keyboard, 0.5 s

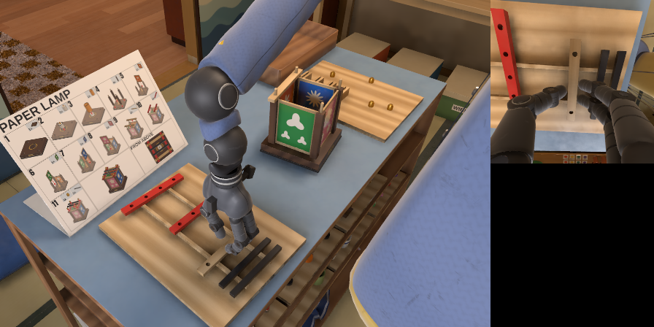R -35 731 560, -1 100 -1, 76 0 -66, 19, tips 0 -22 177, 15 20 178, -15 20 178. Base. Camera 797, 0 68 74, 100 0 0

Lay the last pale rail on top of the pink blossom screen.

> r11 z9 thumb 0 -1 0 index 0 1 0 middle 0 1 0
